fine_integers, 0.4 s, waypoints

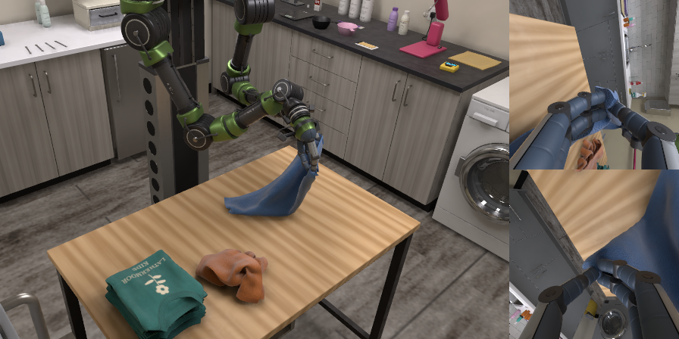R 628 -1 1067, 42 1 -91, -84 39 -38, 0, tips 0 -2 144, 12 14 145, -12 10 148. L 503 146 1046, 90 -3 -43, 40 -30 87, 1, tips 0 26 144, 12 6 143, -12 10 141. Base. Camera 1392 -951 1851, -61 57 -56, 66 75 5
62833,-82,106726,-15293,22896,-3206,0,0,-185,14419,1152,1350,14507,-1151,1046,14766,50335,14614,104604,17950,12983,11063,73,0,2572,14366,1152,584,14332,-1152,994,14053,0,0,0

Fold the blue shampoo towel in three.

64162,-2421,111252,-13183,23157,-3547,0,0,1179,13674,1152,668,14236,-1152,-637,14052,55411,14764,109187,17600,10345,13613,0,0,-217,13218,1151,2274,13247,-1152,2256,13262,-8,-8,2
